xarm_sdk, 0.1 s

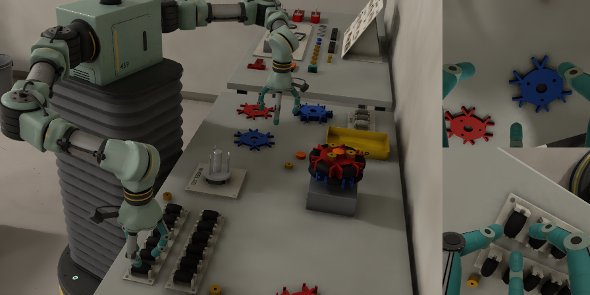R 538 -455 883, 0 0 -100, -33 95 0, 37, tips 0 -27 146, 23 13 147, -23 13 147. L 463 288 920, 0 -1 -100, 43 -90 1, 109, tips 0 63 147, 54 -31 146, -54 -31 146. Base. Camera 1158 -1076 1651, -48 72 -50, 82 57 2
right.set_servo_cartesian([537.8, -454.7, 882.8, 180.0, 0.0, -161.0])
right.set_gripper_position(221)
right.move_thumb(0.0, -26.6, 146.4)
right.move_index(22.9, 13.0, 146.8)
right.move_middle(-22.9, 13.0, 146.9)
left.set_servo_cartesian([463.2, 288.0, 919.9, 179.7, 0.2, 25.2])
left.set_gripper_position(652)
left.move_thumb(0.0, 62.7, 146.6)
left.move_index(54.1, -31.1, 146.3)
left.move_middle(-54.1, -31.1, 146.3)
base.move(0.0, 0.0, 0.0)

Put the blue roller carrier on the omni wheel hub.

right.set_servo_cartesian([537.9, -454.6, 882.8, 180.0, 0.0, -161.0])
right.set_gripper_position(223)
right.move_thumb(0.0, -27.1, 146.6)
right.move_index(23.2, 13.2, 147.0)
right.move_middle(-23.2, 13.2, 147.0)
left.set_servo_cartesian([471.4, 384.0, 904.7, 179.9, -0.2, 26.7])
left.set_gripper_position(655)
left.move_index(54.4, -31.4, 146.2)
left.move_middle(-54.4, -31.4, 146.2)
